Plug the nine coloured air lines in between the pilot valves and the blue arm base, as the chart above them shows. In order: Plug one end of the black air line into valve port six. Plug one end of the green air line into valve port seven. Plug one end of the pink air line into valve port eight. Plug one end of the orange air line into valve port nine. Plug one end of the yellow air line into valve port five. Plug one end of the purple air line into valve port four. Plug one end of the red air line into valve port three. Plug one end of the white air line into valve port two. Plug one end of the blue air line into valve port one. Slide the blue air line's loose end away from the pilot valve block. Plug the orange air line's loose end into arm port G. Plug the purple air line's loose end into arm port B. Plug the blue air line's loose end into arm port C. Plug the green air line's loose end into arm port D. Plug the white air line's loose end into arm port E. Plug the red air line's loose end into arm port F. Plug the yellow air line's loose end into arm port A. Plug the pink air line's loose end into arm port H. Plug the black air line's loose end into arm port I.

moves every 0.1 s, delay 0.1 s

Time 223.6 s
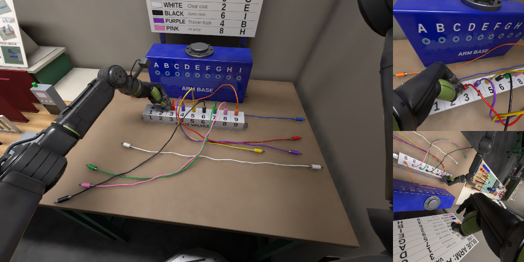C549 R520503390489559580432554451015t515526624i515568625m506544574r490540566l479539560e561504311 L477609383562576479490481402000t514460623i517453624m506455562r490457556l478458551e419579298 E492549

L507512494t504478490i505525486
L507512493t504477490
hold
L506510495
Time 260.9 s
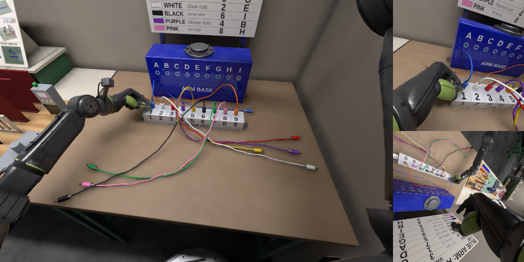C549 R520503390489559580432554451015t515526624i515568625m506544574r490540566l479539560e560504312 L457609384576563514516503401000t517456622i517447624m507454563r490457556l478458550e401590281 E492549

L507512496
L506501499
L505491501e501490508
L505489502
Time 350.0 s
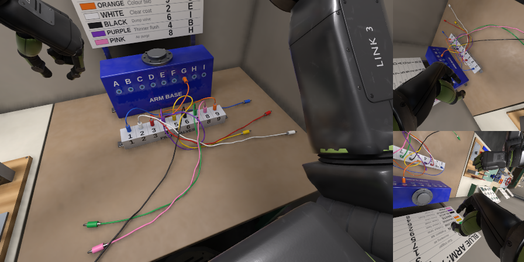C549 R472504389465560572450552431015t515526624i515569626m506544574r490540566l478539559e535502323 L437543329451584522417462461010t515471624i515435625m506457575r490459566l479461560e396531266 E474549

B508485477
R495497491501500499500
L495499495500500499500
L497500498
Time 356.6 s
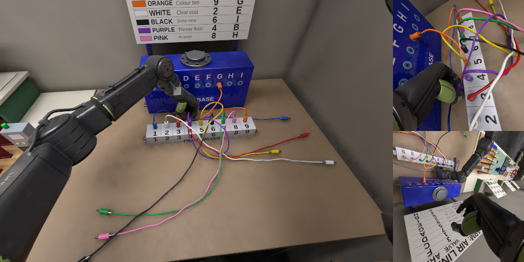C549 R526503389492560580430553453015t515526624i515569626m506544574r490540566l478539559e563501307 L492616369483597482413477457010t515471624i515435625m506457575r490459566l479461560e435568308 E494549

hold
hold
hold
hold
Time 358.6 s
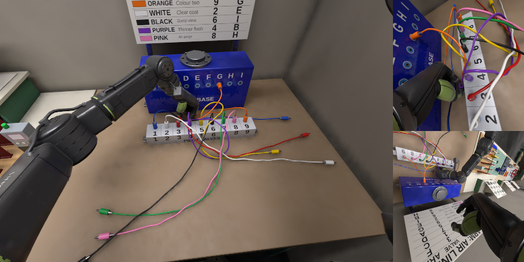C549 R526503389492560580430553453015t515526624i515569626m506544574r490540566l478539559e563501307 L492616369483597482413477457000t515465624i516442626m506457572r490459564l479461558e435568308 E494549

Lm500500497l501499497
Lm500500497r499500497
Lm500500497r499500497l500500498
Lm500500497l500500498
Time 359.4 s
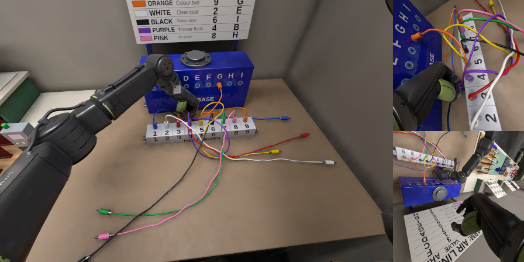C549 R526503389492560580430553453015t515526624i515569626m506544574r490540566l478539559e563501307 L492615369483597482413477457000t514464624i516442626m507456566r490459558l479460553e435568308 E494549

L499473499e500485503
L499471498m500499499r500499499l500499499e500482504
L499471498
L499471498
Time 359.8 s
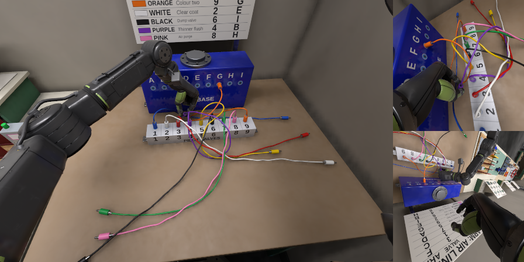C549 R526503389492560580430553453015t515526624i515569626m506544574r490540566l478539559e563501307 L492604369483597482413477457000t514464624i516442626m507456563r490458557l478459551e434562309 E494549

L499473498
L499475498
L499481498
L500488499
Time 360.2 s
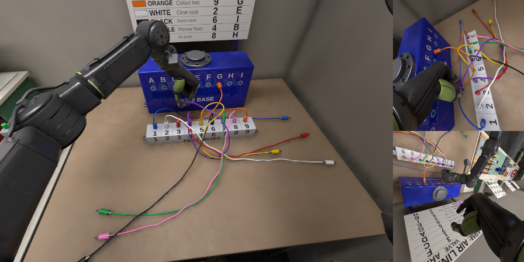C549 R526503389492560580430553453015t515526624i515569626m506544574r490540566l478539559e563501307 L492593369483597482413477457001t514464624i516442626m507455563r490458556l478458551e434556310 E494549

L500494499
hold
hold
hold
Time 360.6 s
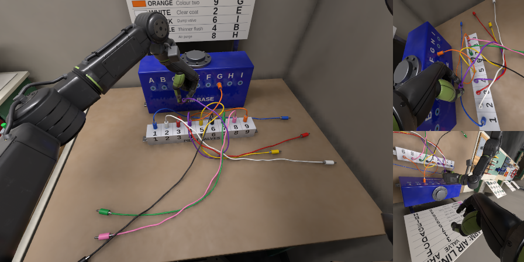C549 R526503389492560580430553453015t515526624i515569626m506544574r490540566l478539559e563501307 L492590369483597482413477457001t514464624i516442626m507455563r490458556l478458551e435555310 E494549

hold
Le499494500
Le496486500
L499498499e496482501
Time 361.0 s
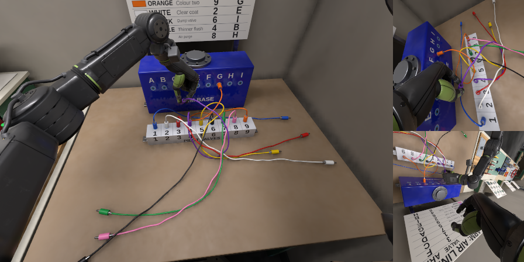C549 R526503389492560580430553453015t515526624i515569626m506544574r490540566l478539559e563501307 L492590369483597482413477457001t514464624i516442626m507455563r490458556l478458551e434554310 E494549

Le497480499
L499498499e497480498
Le500480499
Le502481499
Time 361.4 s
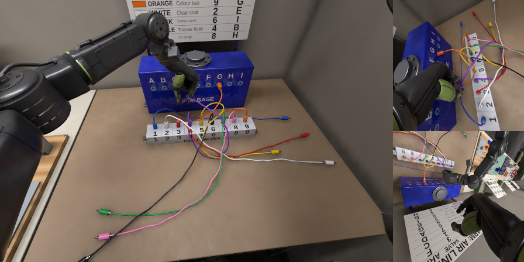C549 R526503389492560580430553453015t515526624i515569626m506544574r490540566l478539559e564501307 L492590369483597482413477457001t514464624i516442626m507455563r490458556l478458551e432545310 E494549

Le503483499
Le504483499
hold
L499498499
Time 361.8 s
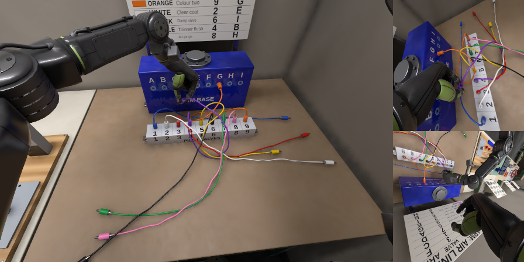C549 R526503389492560580430553453015t515526624i515569626m506544574r490540566l478539559e563501307 L492590369483597482413477457001t514464624i516442626m507455563r490458556l478458551e433537309 E494549

hold
hold
hold
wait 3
L499499498503501500500
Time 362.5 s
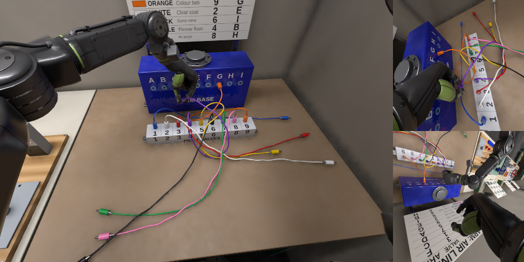C549 R526503389492560580430553453015t515526624i515569626m506544574r490540566l478539559e563501307 L492590369483597482413477457001t514464624i516442626m507455563r490458556l478458551e432536309 E494549

L498499498507502499500
L496499497512504498500
L495498496515505497500
L495498496517505496500
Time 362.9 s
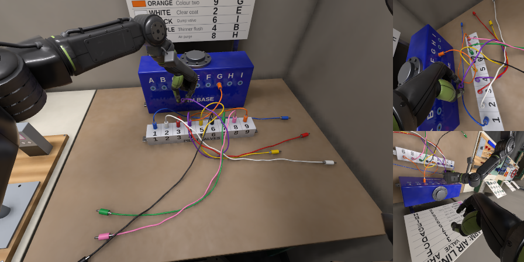C549 R526503389491560580430553453015t515526624i515569626m506544574r490540566l478539559e563501307 L491590369484598492411482458001t514464624i516442626m507455563r490458556l478458551e427535308 E494549

L495499496518506496500e472497489
L495499496518506496500e474498489
L494499497518506496500e476499489
L492499497518506496500e475503488
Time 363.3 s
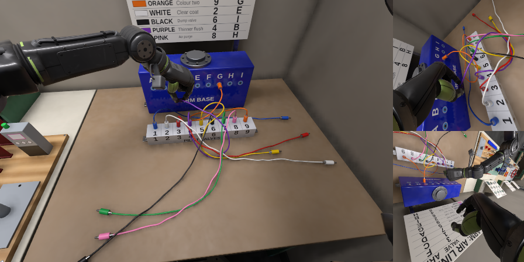C549 R526503389492560580430553453015t515526624i515569626m506544574r490540566l478539559e563501307 L489590369490598519407497463001t514464624i516442626m507455563r490458556l478458551e415534303 E494549

L490499497518505496500e475505487
L487500497517505496500e475507486
L486500497517506496500
L485500498518506497500
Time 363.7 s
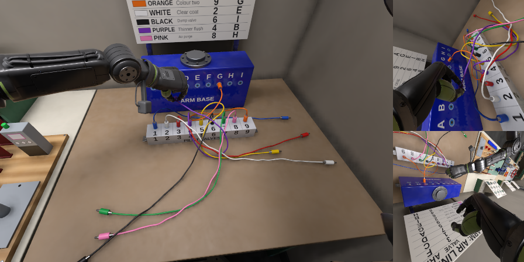C549 R526503389492560580430553453015t515526624i515569626m506544574r490540566l478539559e563501307 L485589369497590544405512471001t514464624i516442626m507455563r490458556l478458551e404535297 E494549

L485500498518506497500
L484500500517506497500
L483501503515505497500
L486503508511503498500
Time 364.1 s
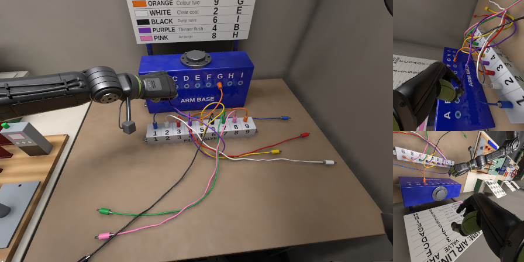C549 R526503389492560580430553453015t515526624i515569626m506544574r490540566l478539559e563501307 L479589370506575566404522484001t514464624i516442626m507455563r490458556l478458551e394541290 E494549

L490505513506502499500
L495504512503501499500
L498501509
L500501503
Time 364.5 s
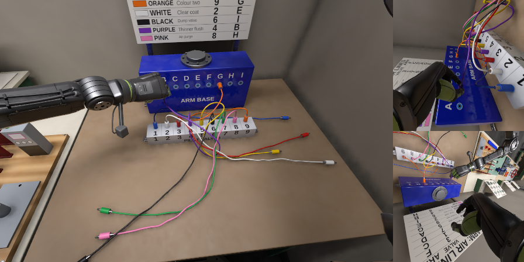C549 R526503389492560580430553453015t515526624i515569626m506544574r490540566l478539559e563501307 L474590375511567574404526490001t514464624i516442626m507455563r490458556l478458551e392544289 E494549

hold
hold
hold
hold
L501500499
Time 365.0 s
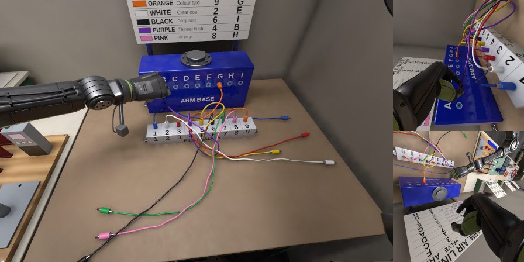C549 R526503389492560580430553453015t515526624i515569626m506544574r490540566l478539559e563501307 L474591376511567574404526490001t514464624i516442626m507455563r490458556l478458551e393543290 E494549

L502500499
L502499499
hold
hold
L502498501
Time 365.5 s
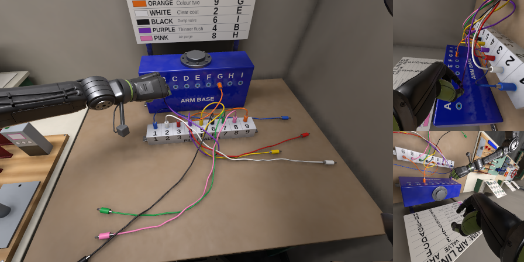C549 R526503389492560580430553453015t515526624i515569626m506544574r490540566l478539559e563501307 L474591377511567574404526490001t514464624i516442626m507455563r490458556l478458551e393543290 E494549

L503498504
L502499505
L501499505
L500499504
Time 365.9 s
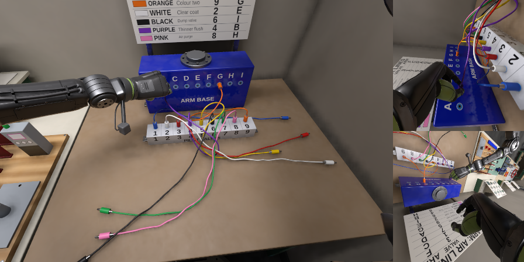C549 R526503389492560580430553453015t515526624i515569626m506544574r490540566l478539559e563501307 L475591378511567574404526490001t514464624i516442626m507455563r490458556l478458551e395541291 E494549

L500499503
L500499503
L499498503
hold
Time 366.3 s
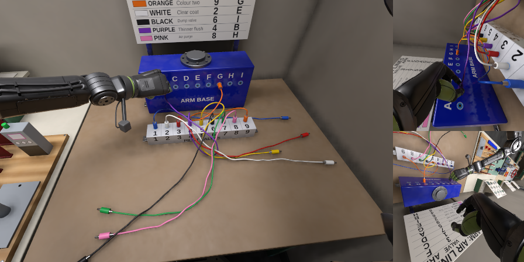C549 R526503389492560580430553453015t515526624i515569626m506544574r490540566l478539559e563501307 L475591380511567574404526490001t514464624i516442626m507455563r490458556l478458551e397537293 E494549

L500499501
hold
hold
L499500505
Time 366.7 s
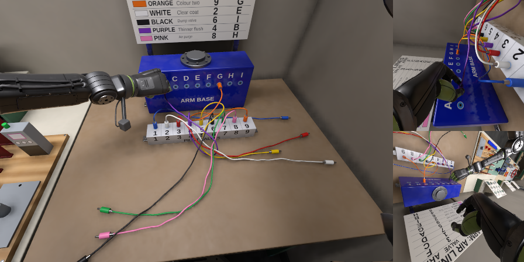C549 R526503389492560580430553453015t515526624i515569626m506544574r490540566l478539559e563501307 L475591381511567574404526490001t515464624i516442626m507455563r490458556l478458551e398535293 E494549

L497499510
L496498511
L495498510e510491504
L494500510t501472488r500499500e506497503
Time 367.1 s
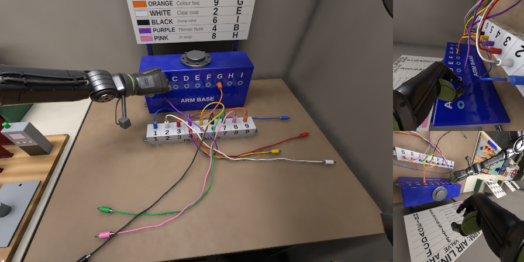C549 R526503389492559580430553453015t515526624i515569626m506544574r490540566l478539559e563501308 L474591383511567573404526491000t517464624i516442626m507455563r490458556l478458551e403529296 E494549

L494502508e504499503
L493500507e503499502
L493500507e503498501
L493499507e504496501
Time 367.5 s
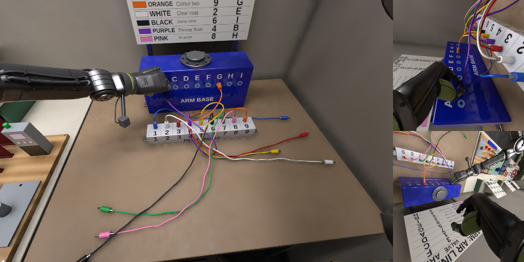C549 R526503390492560580430553453015t515526624i515569626m506544574r490540566l478539559e563502308 L474591385512567573404527491000t517464624i516442626m507455563r490457556l478458551e404528296 E494549

L494498508e504497502
L495498508e502501502
L496499508
L495500507
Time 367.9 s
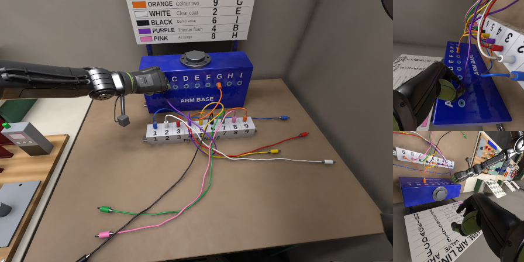C549 R526503390492559580430553453015t515526624i515569626m506544574r490540566l478539559e562502308 L473591385512567573404526491000t519464624i516442626m507455563r490457556l478458551e404527297 E494549

L494501507
L494500507
L496500506
L500501500
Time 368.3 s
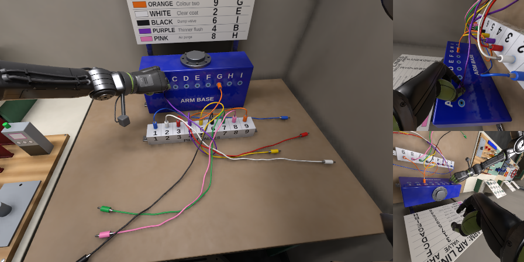C549 R526503390492559580430553453015t515526624i515569626m506544574r490540566l478539559e562502308 L473591385512567573404527491000t519463624i516442626m507455563r490457556l478458551e404528297 E494549

L502501495
L503501494t501472487
L502500495
hold
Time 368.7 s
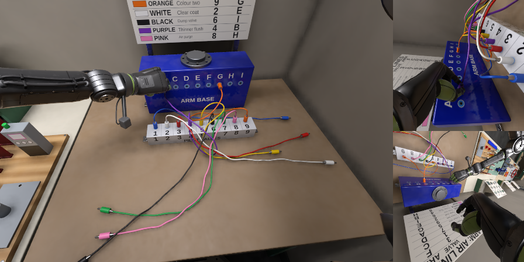C549 R526503389492560580430553453015t515526624i515569626m506544574r490540566l478539559e563501307 L474591383511567574404526490000t517464624i516442626m507455563r490457556l478458551e401532294 E494549

hold
L501500498
L501500500t502478492i504523491
Lt500493498i501508498
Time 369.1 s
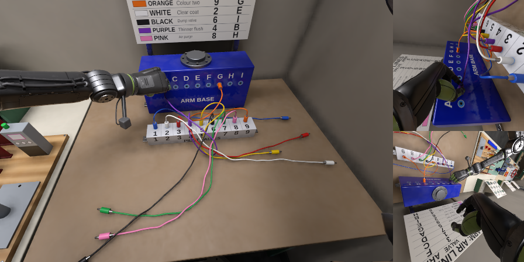C549 R526503389492560580430553453015t515526624i515569626m506544574r490540566l478539559e564501307 L474591383511567574404526490000t517464624i516442626m507455563r490457556l478458551e400533294 E494549

L501499499t500501500i500499500
L501500499t499503500i498497500
Lt499505499i499495499
Lt499509500i499491499m500502503r500502503l500502504
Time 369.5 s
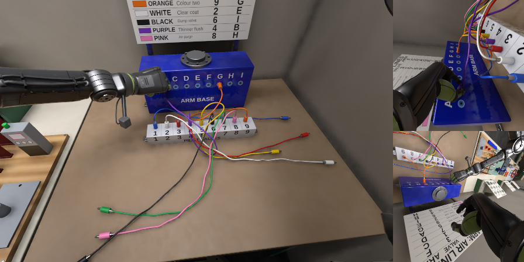C549 R526503389492560580430553453015t515526624i515569626m506544574r490540566l478539559e563501307 L474591383511567574404526490004t517466624i516439626m507455563r490457556l478458551e401531295 E494549

Lt499507500i500493499m500503505r500502506l500501503
Li500497500m500501507r500501504l501502506
R502500497 L500498498t499501500m500500504r500500502l500500503
R506503493500503501500 L500495494m500499505r500500502l500500503
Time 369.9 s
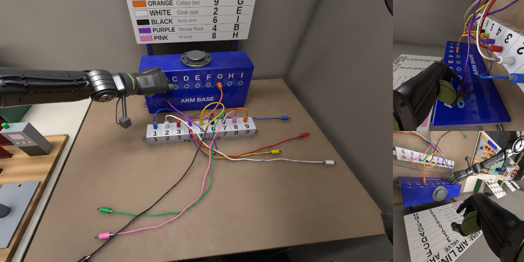C549 R526503389492560580430553453015t515526624i515569626m506544574r490540566l478539559e563501307 L474591383511567574404526490014t516474624i515432625m507458568r490459561l478460555e401532294 E494549

R511507488500506503500 L500490490m499499504l500500502
R519512481499509504500 L500485484500500501500r500500502
R524516476499511505500 L500481480m500500502r500500502
R527518473499513506500 L498477476500501502500l501500501
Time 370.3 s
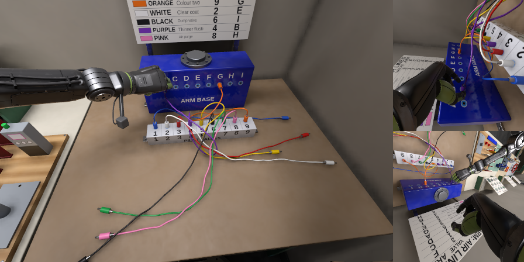C549 R531506385496560580425551458015t515526624i515569626m506544574r490540566l478539559e579503304 L474588380510567574404526490014t515474624i515432626m506457573r490459563l478460558e398531291 E494549

R528520470498514507500e551512477 L497471471501502504500m500500501r500500502
R525519473498512506500 L499469470501504506500l500501501
R515512482499508504500 L499474477500504506500r500501501l500501501
R508505491499504502500 L496476486500503506500r500501501
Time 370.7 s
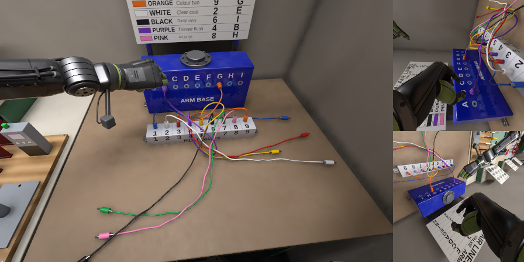C549 R543515374507562579414543474015t515526624i515569626m506544574r490540566l478539559e601508296 L473576369509567574402521494014t515474624i515432626m506457574r490459565l479460559e394521284 E494549

R505503495499502501500 L494479490500502506500e527451484
R504503495499502501500 L494480490500503506500e512473484
R501501495 L494482492500503505500e504486488
L494482496501502505500e502490491
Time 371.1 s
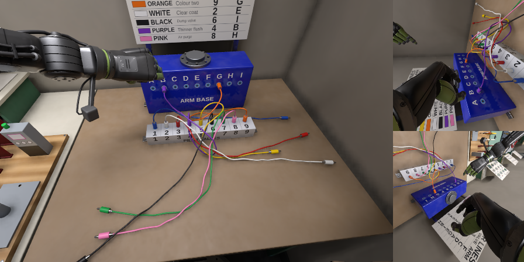C549 R546517371509563577411540478015t515526624i515569626m506544574r490540566l478539559e604510293 L471567364507567574401512498014t515474624i515432626m506457574r490460566l479461560e403500277 E494549

L494482499501502505500e502492493
L494483500500502505500e502493494
L494484500500502505500e503493494
L495483500500502504500e503493494
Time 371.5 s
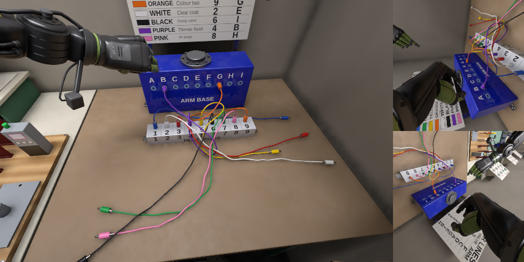C549 R546517371509563577411540478015t515526624i515569626m506544574r490540566l478539559e605510293 L468560364505566575400505502014t515474624i515432626m506457574r490460566l479461560e404496273 E494549

L492475500500504506500e505491492
L486460502501506511500e507487488
L482450503502507514500e507487489
L481446503502508515500e505492494
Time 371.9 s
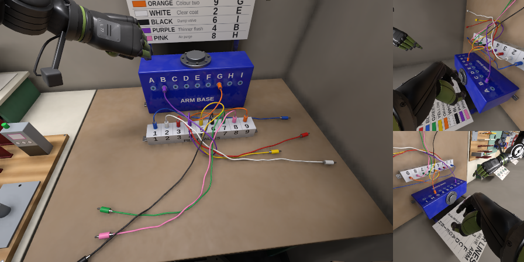C549 R546517371509563577411540478015t515526624i515569626m506544574r490540566l478539559e605510293 L464549364502566575401494508014t515474624i515432626m506457574r490460566l479461560e405492269 E494549

L480447504502508515500e503498500
L480447505501508516500e504502507
L481448507501507515500e507505514
L481451510502507515500e513506521
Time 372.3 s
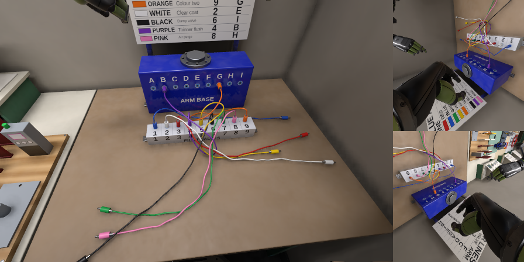C549 R546517371509563577411540478015t515526624i515569626m506544574r490540566l478539559e605510293 L456526367497564577406471520014t515474624i515432626m506457574r490460566l479461560e407491268 E494549

R500499499 L483459515502507514500e520507528
L487468521501506511500e529507533
L490476525501505510500
L493483522501504508500
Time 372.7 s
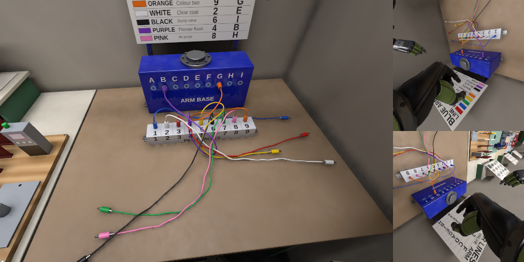C549 R546517371509563577411540478015t515526624i515569626m506544574r490540566l478539559e605510293 L448508374493561579416454528014t515474624i515432626m506457574r490460566l479461560e415493279 E494549

L496487516501503506500
L498492508
hold
hold
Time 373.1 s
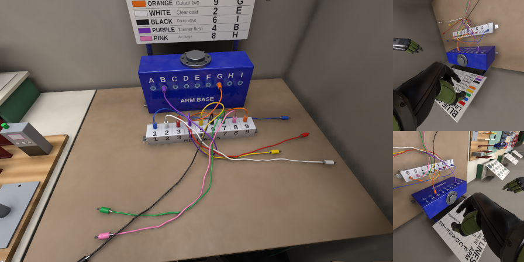C549 R546517371509563577411540478015t515526624i515569626m506544574r490540566l478539559e605510293 L446503381491560580421447531014t515474624i515432626m506457574r490460566l479461560e430497289 E494549

hold
hold
hold
L499500499
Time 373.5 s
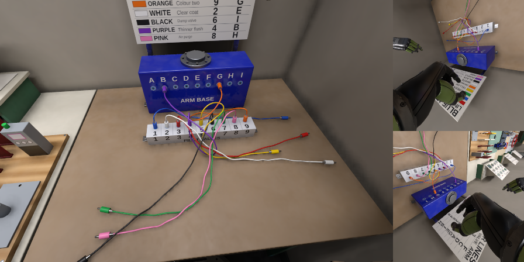C549 R546517371509563577411540478015t515526624i515569626m506544574r490540566l478539559e605510293 L446503381491559580421446531014t515474624i515432626m506457574r490460566l479461560e430497290 E494549

R499499500 L499500499
R499499500
hold
hold
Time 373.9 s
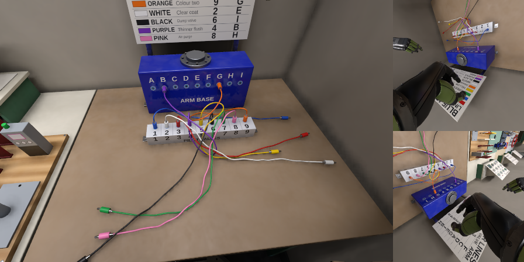C549 R546517371509563577411540478015t515526624i515569626m506544574r490540566l478539559e605510293 L446503382491559580421446531014t515474624i515432626m506457574r490460566l479461560e430497290 E494549

hold
B497505508
B491514523
B483524541
B478532555
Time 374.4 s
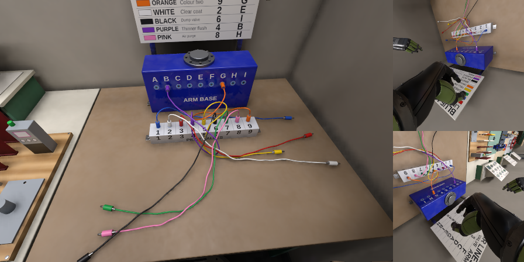C549 R546518371509563577411540478015t515526624i515569626m506544574r490540566l478539559e603510292 L446503381490560580422446531014t515474624i515432626m506457574r490460566l479461560e428497288 E494549

B475536561
B475536559
R504500500500501500500 B479530550
B486520535
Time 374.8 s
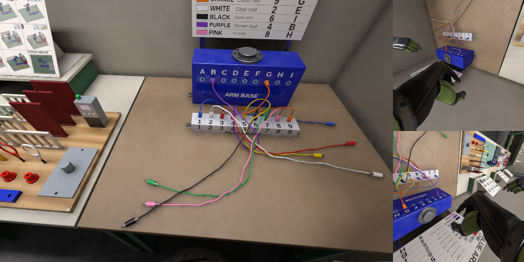C549 R545517370509562578412541478015t515526624i515569626m506544574r490540566l478539559e606510293 L445503381491559580421447531014t515474624i515432626m506457574r490460566l479461560e431497289 E494549

B494509517
hold
hold
hold
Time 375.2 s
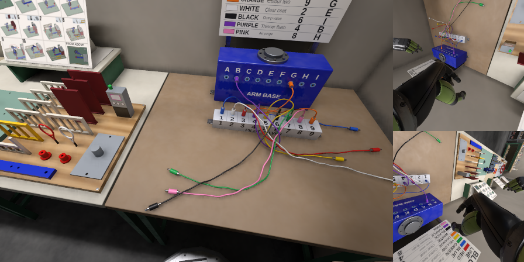C549 R547517372510563577411541479015t515526624i515569626m506544574r490540566l478539559e606510294 L447503382491559580421447531014t515474624i515432626m506457574r490460566l479461560e432497291 E494549

hold
hold
hold
hold
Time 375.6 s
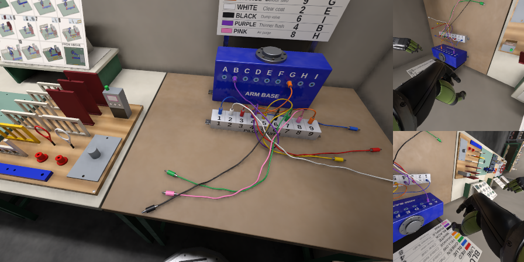C549 R546517371510563577411541478015t515526624i515569626m506544574r490540566l478539559e605510293 L446503381491559580421446531014t515474624i515432626m506457574r490460566l479461560e430497289 E494549

hold
hold
E499500
E484500
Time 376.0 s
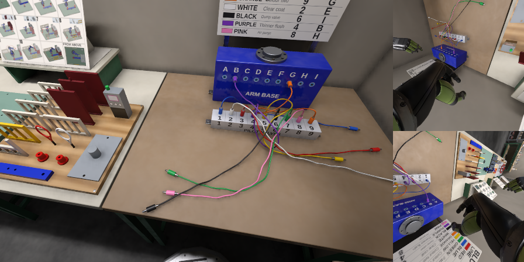C549 R546517371510563577411540478015t515526624i515569626m506544574r490540566l478539559e604510293 L446503382491560580421446531014t515474624i515432626m506457574r490460566l479461560e430497290 E494549

E458500
E432500
E424500
E439500
